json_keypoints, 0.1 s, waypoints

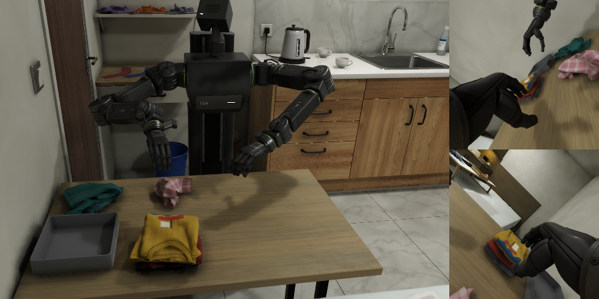R 621 -243 927, 42 7 -91, 89 16 42, 46, tips 12 11 105, 18 68 105, 3 69 105, -10 69 103, -23 71 91. L 606 -6 882, 23 -41 -88, -44 76 -47, 46, tips 12 -10 104, 18 -69 105, 4 -69 105, -11 -69 102, -23 -70 92. Base. Camera 1717 -257 1489, -89 16 -42, 17 99 2
{"right": {"points": [571.0, -251.8, 1036.1, 591.9, -248.2, 913.5, 650.3, -237.9, 941.3], "thumb": [12.4, 10.5, 104.5], "index": [17.9, 68.3, 105.2], "middle": [3.4, 69.0, 105.3], "ring": [-10.1, 69.2, 102.5], "little": [-23.3, 71.1, 91.4]}, "left": {"points": [577.5, 42.9, 987.9, 591.0, 19.2, 866.6, 620.2, -30.9, 897.4], "thumb": [12.2, -10.4, 104.4], "index": [17.9, -68.6, 105.4], "middle": [3.6, -68.8, 105.1], "ring": [-10.5, -69.1, 102.2], "little": [-23.2, -70.3, 91.6]}, "base": [0.0, 0.0, 0.000]}

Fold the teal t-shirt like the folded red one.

{"right": {"points": [565.3, -270.1, 1036.0, 583.7, -266.7, 912.5, 645.7, -257.6, 941.3], "thumb": [12.4, 9.0, 104.5], "index": [17.9, 69.8, 105.2], "middle": [3.3, 70.4, 105.1], "ring": [-10.1, 70.2, 102.5], "little": [-23.3, 72.6, 91.4]}, "left": {"points": [578.2, 44.2, 987.0, 591.9, 19.6, 865.8, 620.5, -30.7, 897.1], "thumb": [12.3, -10.9, 104.4], "index": [17.9, -68.8, 105.4], "middle": [3.7, -68.1, 105.1], "ring": [-10.5, -68.5, 102.3], "little": [-23.2, -69.4, 92.2]}, "base": [0.1, 0.0, 0.000]}
